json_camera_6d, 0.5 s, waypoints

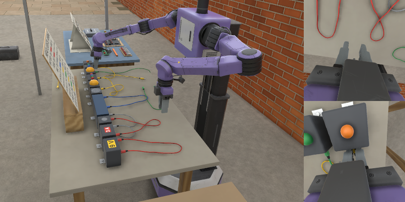R -412 -250 1949, -21 89 41, -31 -46 83, 11. L 52 34 1253, -5 88 47, -30 -47 83, 30. Base. Camera 1569, 5 -88 -47
{"right": {"position": [-0.412, -0.250, 1.949], "rotation": [-0.928, -0.046, -0.369, -0.308, -0.462, 0.832], "gripper": 0.011}, "left": {"position": [0.052, 0.034, 1.253], "rotation": [-0.953, 0.100, -0.288, -0.300, -0.466, 0.832], "gripper": 0.030}, "base": [0.000, 0.000, 0.000]}

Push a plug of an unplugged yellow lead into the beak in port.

{"right": {"position": [-0.418, -0.250, 1.947], "rotation": [-0.928, -0.061, -0.367, -0.300, -0.463, 0.834], "gripper": 0.000}, "left": {"position": [0.050, 0.035, 1.253], "rotation": [-0.953, 0.102, -0.287, -0.300, -0.466, 0.832], "gripper": 0.030}, "base": [0.000, 0.000, 0.000]}
